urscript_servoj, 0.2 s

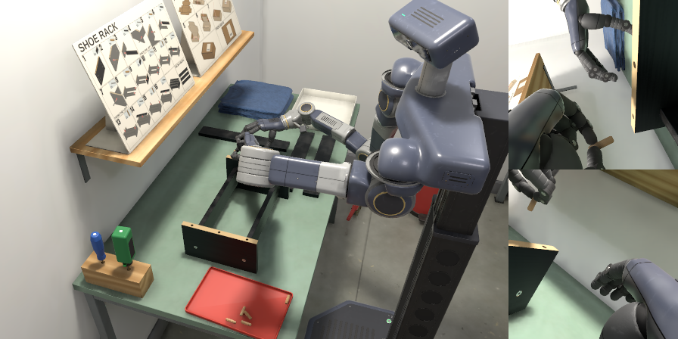R joints 62 25 -36 72 83 -62 -70, 564 -331 114, 46 36 -81, 75 33 57, 80, tips 15 -1 124, 21 94 125, 4 95 125, -13 95 122, -28 96 107. L joints -1 88 -126 76 -26 -31 69, 587 -165 194, 88 -17 -45, 11 98 -15, 0, tips 18 -36 106, 19 -53 108, 7 -45 62, -10 -43 56, -22 -41 51. Torso joints 641. Base. Camera 153 1005 1093, 23 -75 -62, -96 -30 0
servoj([1.0877, 0.4405, -0.6235, 1.2530, 1.4484, -1.0745, -1.2219]) # right
rq_move(42) # right
set_thumb([0.015, -0.001, 0.124]) # right
set_index([0.021, 0.094, 0.125]) # right
set_middle([0.004, 0.095, 0.125]) # right
set_ring([-0.013, 0.095, 0.122]) # right
set_little([-0.028, 0.096, 0.107]) # right
servoj([-0.0096, 1.5361, -2.2026, 1.3341, -0.4557, -0.5376, 1.2060]) # left
rq_move(255) # left
set_thumb([0.018, -0.036, 0.106]) # left
set_index([0.019, -0.053, 0.108]) # left
set_middle([0.007, -0.045, 0.062]) # left
set_ring([-0.010, -0.043, 0.056]) # left
set_little([-0.022, -0.041, 0.051]) # left
set_torso([0.641])
set_base([0.000, 0.000, 0.0000])

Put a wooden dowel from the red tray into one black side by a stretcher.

servoj([1.0869, 0.4394, -0.6232, 1.2484, 1.4506, -1.0732, -1.2281]) # right
rq_move(41) # right
set_middle([0.004, 0.094, 0.125]) # right
set_little([-0.027, 0.096, 0.107]) # right
servoj([-0.0796, 1.4926, -2.2077, 1.1889, -0.5957, -0.4231, 1.2476]) # left
set_thumb([0.018, -0.042, 0.103]) # left
set_index([0.020, -0.047, 0.104]) # left
set_little([-0.021, -0.041, 0.052]) # left
set_torso([0.642])
set_base([0.000, 0.000, -0.0002])
